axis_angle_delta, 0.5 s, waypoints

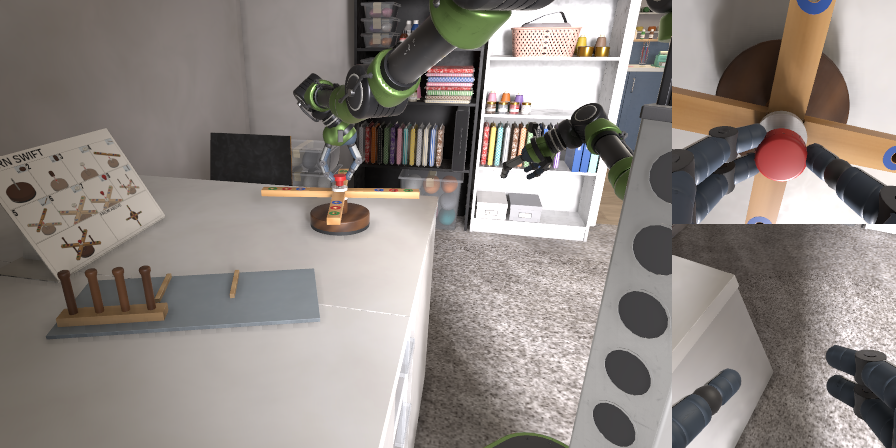R 482 -330 146, 68 -18 -71, -26 -97 0, 59, tips 0 -39 145, 12 37 146, -12 37 146. L 720 101 146, 0 0 -100, -44 -90 0, 26, tips 0 22 144, 12 -21 146, -12 -22 146. Base. Camera -390 728 511, 81 -45 -37, -49 -87 -1

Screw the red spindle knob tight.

right position: 0.0 0.0 0.0; rotation: 0.11 -0.99 0.08 0.1; gripper: 6.0; thumb: 0.0 0.0 0.0; index: 0.0 0.0 0.0; middle: 0.0 0.0 0.0
left position: 0.0 0.0 -0.1; rotation: 0.01 -0.01 1.00 30.4; gripper: 3.3; thumb: 0.0 0.3 0.0; index: 0.0 -0.3 0.0; middle: 0.0 -0.3 0.0
base: 0.0 0.0 0.0
